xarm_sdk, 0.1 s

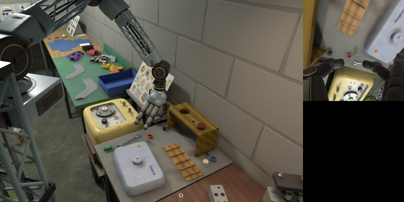R 509 -452 170, -8 5 -100, -86 49 9, 48, tips 0 -37 158, 30 122 159, 0 35 160, -30 125 157. Camera -456 -644 878, 83 19 -52, 23 -97 0
arm.set_servo_cartesian([508.8, -452.1, 170.1, 174.6, -0.1, -119.8])
arm.set_gripper_position(268)
arm.move_thumb(0.0, -36.8, 157.9)
arm.move_index(30.3, 122.3, 159.2)
arm.move_middle(0.0, 34.6, 160.0)
arm.move_ring(-30.3, 124.7, 156.8)

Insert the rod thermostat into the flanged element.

arm.set_servo_cartesian([505.9, -521.1, 182.1, 174.5, -0.3, -119.0])
arm.set_gripper_position(267)
arm.move_thumb(0.0, -36.4, 158.2)
arm.move_index(30.3, 125.5, 156.0)
arm.move_middle(0.0, 33.8, 159.9)
arm.move_ring(-30.3, 125.5, 156.6)
